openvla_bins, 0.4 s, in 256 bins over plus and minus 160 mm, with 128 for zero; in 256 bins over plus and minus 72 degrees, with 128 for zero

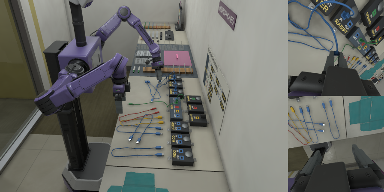R -108 39 1085, 0 84 54, -6 54 -84, 94. L 114 -132 1701, 17 97 16, 45 7 -89, 15. Base. Camera 951, 0 -84 -54

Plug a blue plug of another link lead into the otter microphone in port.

128 128 128 128 128 128 255 168 102 176 160 166 108 0 128 128 128
